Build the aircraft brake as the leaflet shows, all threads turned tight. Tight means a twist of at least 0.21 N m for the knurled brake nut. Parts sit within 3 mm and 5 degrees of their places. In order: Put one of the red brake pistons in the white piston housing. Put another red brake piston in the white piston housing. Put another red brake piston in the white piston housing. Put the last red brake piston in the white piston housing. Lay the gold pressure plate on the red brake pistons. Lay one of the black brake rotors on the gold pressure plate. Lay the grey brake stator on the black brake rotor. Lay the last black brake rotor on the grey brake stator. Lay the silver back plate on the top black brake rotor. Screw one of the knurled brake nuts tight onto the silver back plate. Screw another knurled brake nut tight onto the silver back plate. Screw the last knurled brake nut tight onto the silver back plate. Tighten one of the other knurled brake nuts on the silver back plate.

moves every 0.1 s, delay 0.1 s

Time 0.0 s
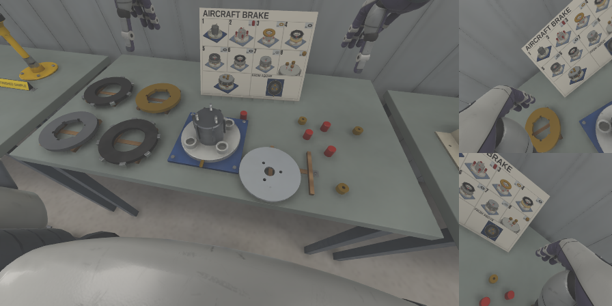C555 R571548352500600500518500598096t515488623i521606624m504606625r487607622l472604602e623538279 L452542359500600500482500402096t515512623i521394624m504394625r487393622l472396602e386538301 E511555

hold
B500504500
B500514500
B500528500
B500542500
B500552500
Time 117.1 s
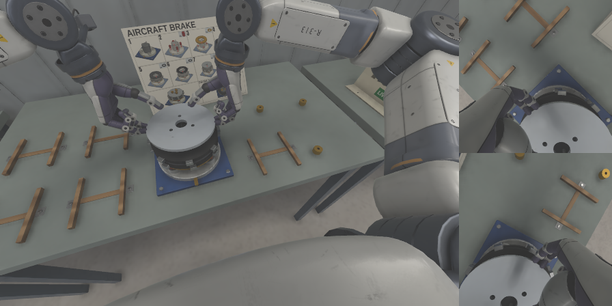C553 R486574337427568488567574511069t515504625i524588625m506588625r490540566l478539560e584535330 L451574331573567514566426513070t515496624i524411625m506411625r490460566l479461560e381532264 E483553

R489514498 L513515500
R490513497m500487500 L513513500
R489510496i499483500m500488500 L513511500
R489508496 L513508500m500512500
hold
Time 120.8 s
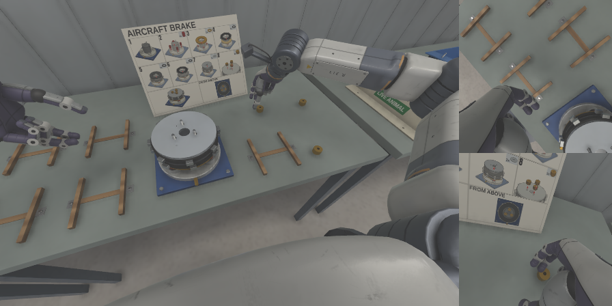C553 R524597382479597488498511599050t515514624i524580625m506580625r490540566l479539559e606547319 L423560310573564522562423518070t515496624i524411625m506411625r490460566l479461560e367534234 E483553

R514508521508483489500 L490492492
R514509520508483489500 L493494494
R511510516507487492500 L495496495499499500500
R507512510504492495500 L496497496
R504509504 L497498498
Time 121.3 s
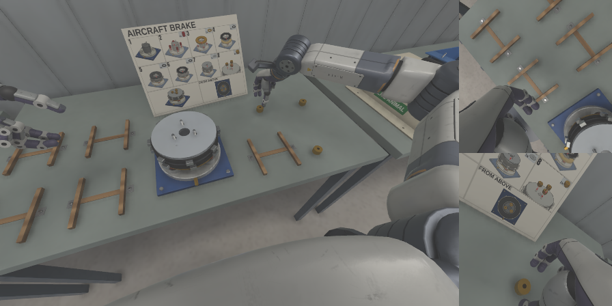C553 R531602392498600499472501596050t515514624i524580625m506580625r490540566l479539559e606549319 L419557306573564523561423519070t515496624i524411625m506411625r490460566l479461560e366534230 E483553

R501504501501499499500
hold
hold
R500504500t500503500i500497500m500497500 L500500500
R499509500t500505500i500496500m500495500
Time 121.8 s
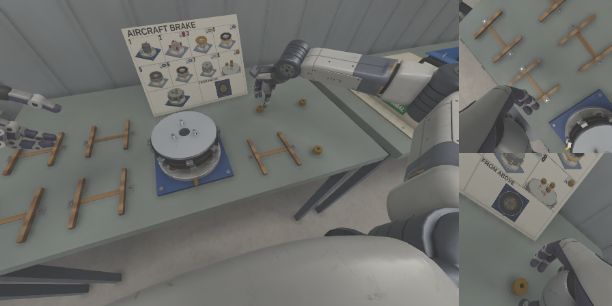C553 R532604393500600500469500595050t515514624i524580625m506580625r490540566l479539559e606550319 L418556305573564523561424520070t515496624i524411625m506411625r490460566l479461560e366534229 E483553

R499517500i500496500e497502502
R499521500t500505500i500496500m500496500
R500520500t500504500i500496500m500496500
R500514500t500504500i500496500m500496500
R500508499t500504500i500496500m500496500
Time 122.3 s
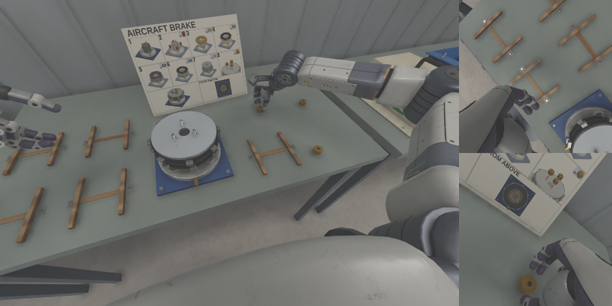C553 R532611393500600500469500595038t515520625i523574625m506573625r490540566l479539559e605551320 L418556305573564523561424520070t515496624i524411625m506411625r490460566l479461560e366534229 E483553

Rt500504500i500496500m500496500
Rt500504500i500496500m500496500
Rt500505500i500496500m500496500
Rt499505500i500496501m500496501
Rt499505499i500496500m500496500
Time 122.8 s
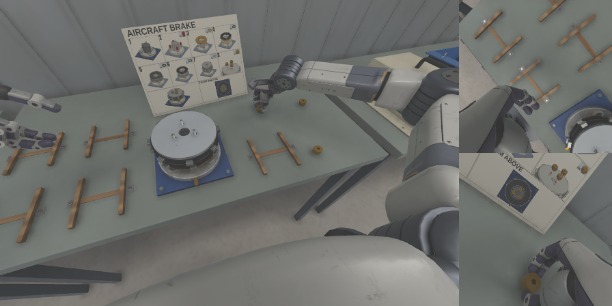C553 R532614393500600500469500595026t516526625i523568625m506567625r490540566l479539559e605552320 L418556305573564523561424520070t515496624i524411625m506411625r490460566l479461560e366534229 E483553

Rt499500500i500495500m501500500
Rt501508498i500497499m500497498r500500499
Rt502516496i499495498m500494497r500500497l500500498
Rt502520494i499494498m499492497l501500497
Rt501515496i499494498m500494498r500500497
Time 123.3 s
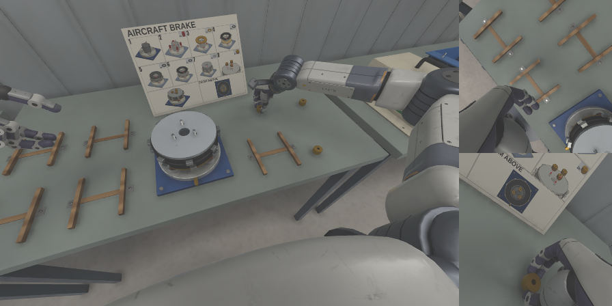C553 R532614393500600500469500595022t515528624i524566625m506565625r490540565l479539559e605552320 L418556305573564523561424520070t515496624i524411625m506411625r490460566l479461560e366534229 E483553

R499497500i499493498m500493498r500500497l501501498
R498491499r500500497l501500498
R493482494r500500497l500500498
R486473487
R479465480t501514496m500492497r500501497l500500498
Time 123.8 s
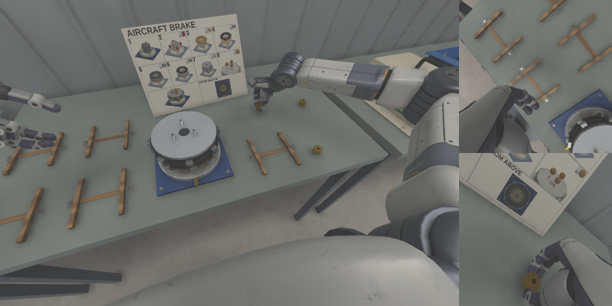C553 R531611392500600500470500595021t516529624i524566625m506565625r490540560l479540555e605551320 L418556305573565523561424520070t515496624i524411625m506411625r490460566l479461560e365534229 E483553

R474459476t501516495i499491498m500491497l500501498
R471456474t501518494m500490496l500501498
R471456473t502519494i498490497r499501498l500501498
R471456473m499490496
R470458472l500501499e485477507
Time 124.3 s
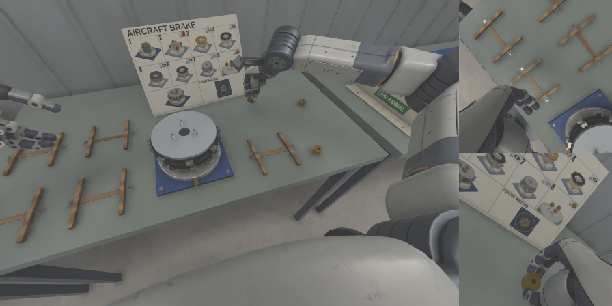C553 R519591381500600501470499595021t516529624i524565625m507565625r490541557l479541552e603544321 L418556305573564523561424520070t515496624i524411625m506411625r490460566l479461560e366534229 E483553

R467462469t501519494r500502499
R464470466
R461480463
R458489462
R457495461
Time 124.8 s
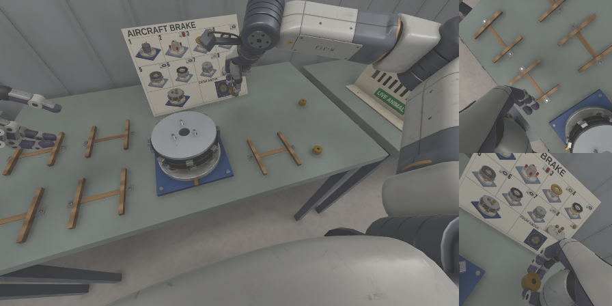C553 R503575365500600501470499595021t516529624i523565625m506565625r490543556l478542551e593534326 L418556305573565523561424520070t515496624i524411625m506411625r490460566l479461560e365534229 E483553

R456499460
R457500461e458487511
R457500461e455486509
R457500460
R457500459
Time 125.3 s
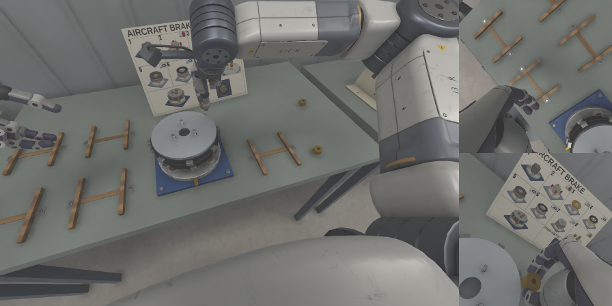C553 R482574345500600501470499595021t516529624i523565625m506565625r490543556l478542551e573528331 L418556305573565523561424520070t515496624i524411625m506411625r490460566l479461560e366534229 E483553

R460502463
R466505469
R476509478t499519494
R488512488
R496510496
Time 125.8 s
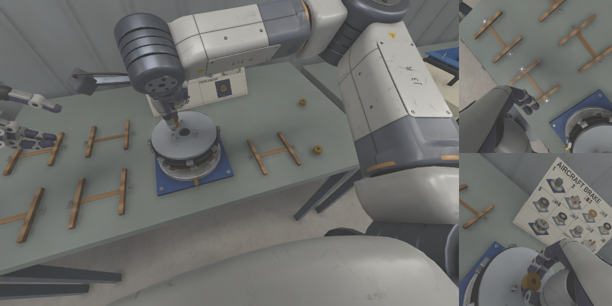C553 R464576328500600501469499595021t516529624i523565625m506565625r490543556l478542551e551525332 L418556305573564523561424520070t515496624i524411625m506411625r490460566l479461560e366534229 E483553

hold
R500501500
hold
hold
R501501500
R501502500
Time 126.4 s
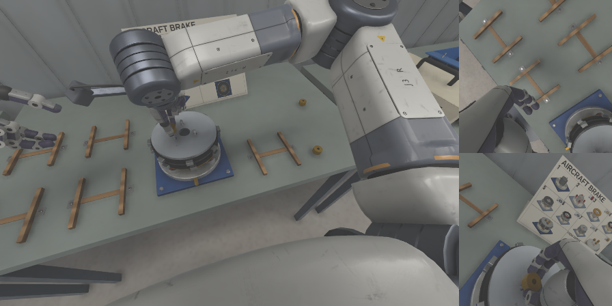C553 R463578327500600500469500595021t515529624i523565625m506565625r490543556l478542551e549526332 L418556305573564523561424520070t515496624i524411625m506411625r490460566l479461560e366534229 E483553

R501504500
R500505499
R500505499
R500505500
R500505500
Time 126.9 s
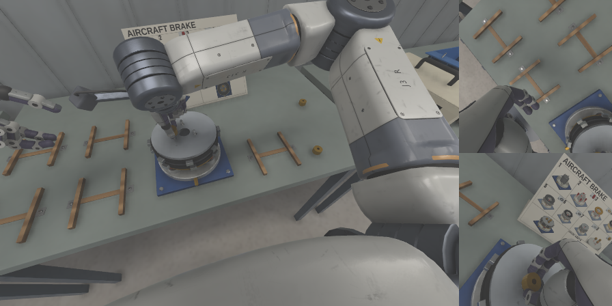C553 R463581327500600500469500595021t515529624i523565625m506565625r490543556l478542551e549527333 L418556305573564523561424520070t515496624i524411625m506411625r490460566l479461560e366534229 E483553

R500506500
R500505500
R500505500
R500503500
hold
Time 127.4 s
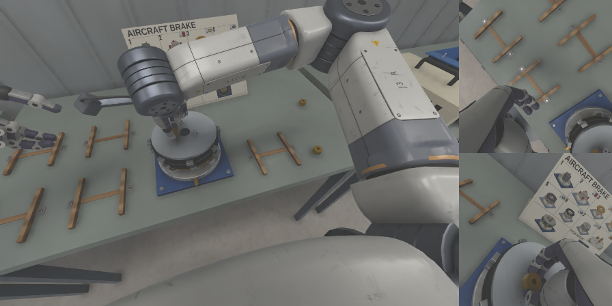C553 R463583327500600501470499595020t515529624i523565625m506565625r490543556l478542551e549529333 L418556305573564523561424520070t515496624i524411625m506411625r490460566l479461560e366534229 E483553

hold
Rt501514496i499493498m500493498 L500500500
R498501501t500505499i500498499m500498499
R489501498t500499500i500501500m500501500
R481501494t500497500i500504500m500503500
R487501488t501496500i500506501m500505500
R503501486i500504501
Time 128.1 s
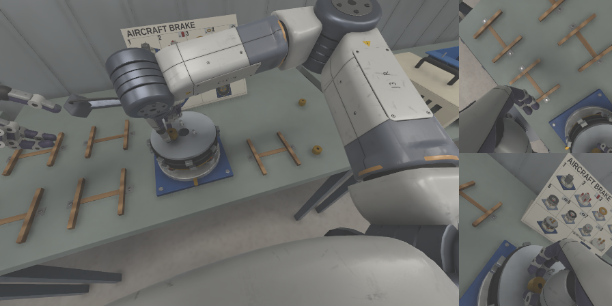C553 R459583326500600500469500595025t515527624i523567625m505568625r490543556l478542551e545529333 L418556305573565523561424520070t515496624i524411625m506411625r490460566l479461560e365534229 E483553

R523500493i500501500m500502500
R534500505
R533501515m499491498
R523501520m499490498
R502500519i498491499m500497500
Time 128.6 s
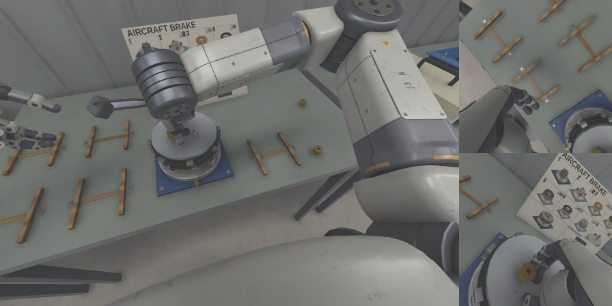C553 R469583327500600500469499595033t514523624i524573626m506571625r490543556l478542551e553529333 L418556305573564523561424520070t515496624i524411626m506411625r490460566l479461560e365534229 E483553

R483500515i500498500m500501500r500499502l500499501
R469501505i500501500m501502500r500498506l500499503
R465500494r500499504
R470499484t505502500r500499503
R479500479t512508500r500500502l500500502
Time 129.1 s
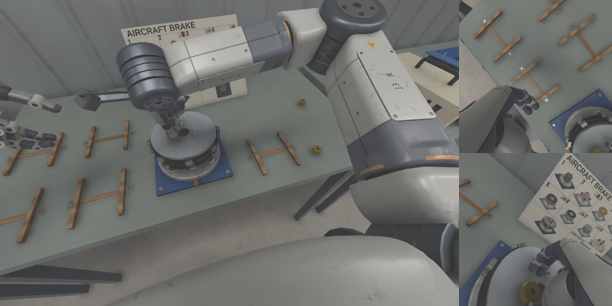C553 R459583330500600500469500595040t508515625i523570625m506570625r490542560l478541554e548530333 L418556305573565523561424520070t515496624i524411625m506411625r490460566l479461560e365534229 E483553

R498501481t506506499
R516500485t501502500r500500503l501498503
R531499495t499500500l501498503
R536500506r500500502l501499503
R532501515r500500502
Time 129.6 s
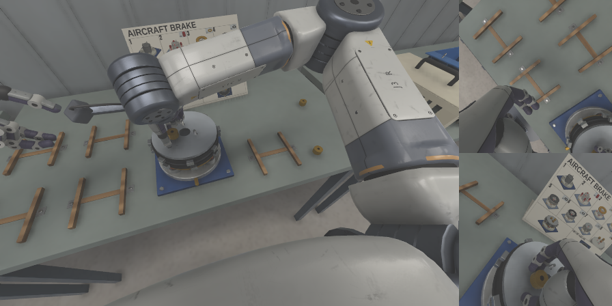C553 R463583324499600501469499595037t516523624i524572625m508579627r490541564l479539557e546528333 L418556305573564523561423520070t515496624i524411625m506411625r490460566l479461560e366534229 E483553

R523501519m499491498
R503500519i499493499m500498500r500499501l500500501
R484500516i500498500r500499501
R469501505i501500500m500501500
R464501494i500501500m500501500
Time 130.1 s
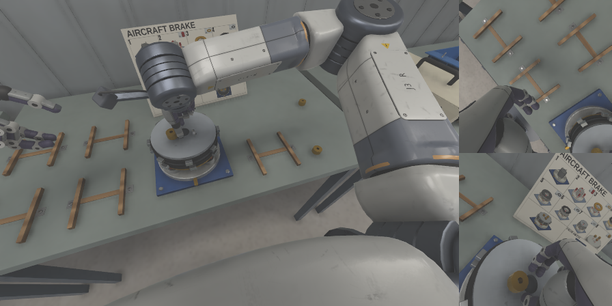C553 R466583332500600500469500595032t515523624i523570625m506570625r490540566l479539559e554530334 L418556305573565523561424520070t515496624i524411625m506411625r490460566l479461560e365534229 E483553

R470500483
R479500479t510509500
R498501481
R516500485t501502500
R531499495t499500500
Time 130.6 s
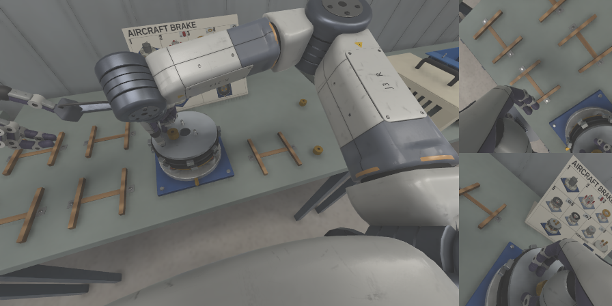C553 R458584324500600500469500595032t516524624i523571625m506571625r490540566l478539559e543529332 L418556305573564523561423520070t515496624i524411625m506411625r490460566l479461560e366534229 E483553

R536500506t499499500
R532501515m498491498
R522501520i499494500m499491498
R502500519i499493500m500498500
R484501516i500498500
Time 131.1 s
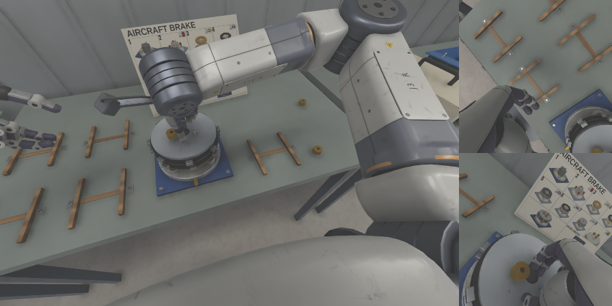C553 R470583329500600501469499595032t515523624i524571625m506570625r490540566l478539559e555530334 L418556305573565523561424520070t515496624i524411625m506411625r490460566l479461560e365534229 E483553

R470501505m500501501
R465501494i500501500m500501500
R470500483
R478500479t510509500
R497500480
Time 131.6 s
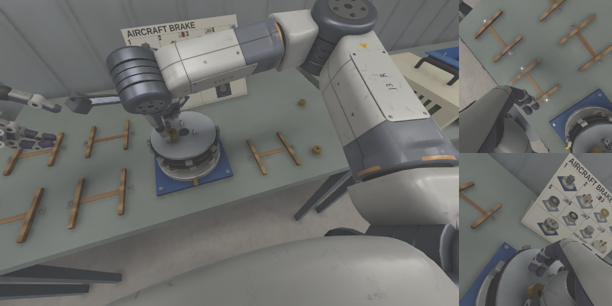C553 R457584328500600500469500595035t514520624i524571626m506571625r490540566l478539559e545530333 L418556305573565523561424520070t515496624i524411625m506411625r490460566l479461560e365534229 E483553

R516500485t501502500
R531499495
R536500506t499499500
R532501515m498491498
R522501520i498494499m499491498
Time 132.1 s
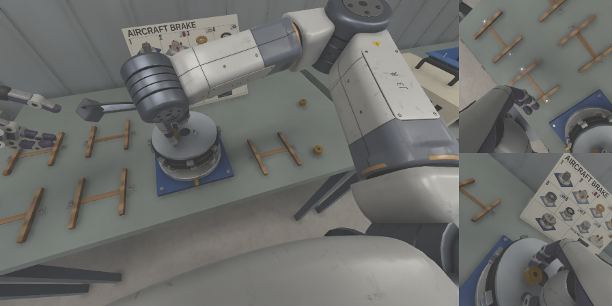C553 R467583325499600501469499595038t515523624i525578626m507574626r490540566l478539559e550529333 L418556305573564523561423520070t515496624i524411625m506411625r490460566l479461560e366534229 E483553

R503500519i498492499m500498500
R484500516i500498499
R470501505m500501500
R464501494i501501500m500501500
R469500483
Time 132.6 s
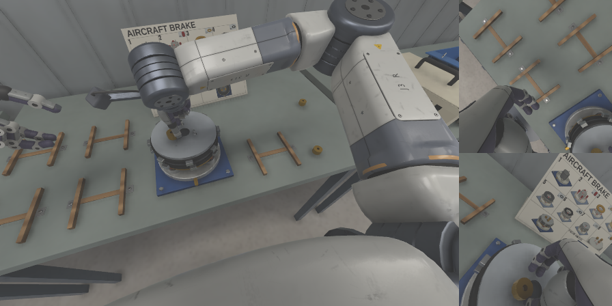C553 R463584331501600500469500595037t507518624i524570625m506570625r490540566l478539559e552530334 L418556305573565523561424520070t515496624i524411625m506411625r490460566l479461560e365534229 E483553

R478500479t511509500
R498501480
R516501485t501502500
R531500496t499500500
R536500506
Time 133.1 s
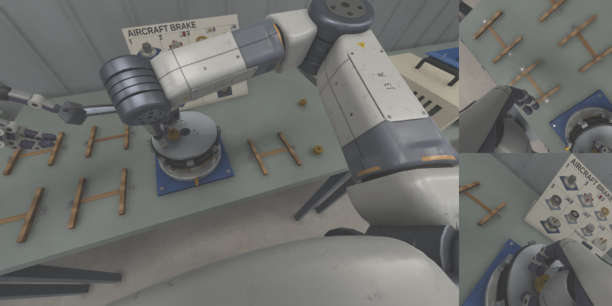C553 R460584323500600501469499595034t516523624i524571625m507575626r490540566l478539559e544529333 L418556305573564523561424520070t515496624i524411625m506411625r490460566l479461560e366534229 E483553

R532501515m499492498
R523501519m499491498
R503500519i498492499m500498500
R484500516i499498500
R469501505
